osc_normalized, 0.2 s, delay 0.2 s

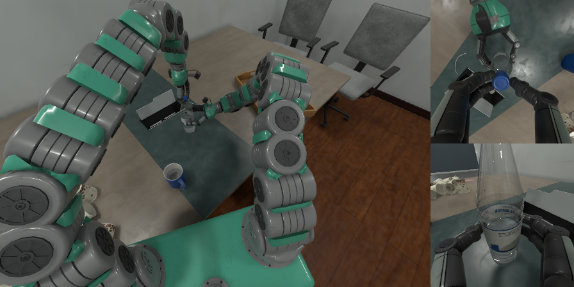R 649 -66 838, 9 96 -26, 100 -10 0, 54, tips 0 -36 145, 12 35 146, -12 35 146. L 645 -62 970, 1 1 -100, -93 38 -1, 23, tips 0 20 145, 12 -19 147, -12 -21 146. Camera 19 -21 1481, 55 -17 -82, -29 -96 0

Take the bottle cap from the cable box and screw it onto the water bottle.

[0.000, 0.001, 0.000, 0.000, 0.000, 0.000, 0.38, 0.000, 0.000, 0.000, 0.000, 0.000, 0.000, 0.000, 0.000, 0.000, -0.001, 0.011, -0.001, -0.003, -0.002, -0.501, 0.87, 0.000, 0.000, 0.000, 0.000, 0.000, 0.000, 0.000, 0.000, 0.000]
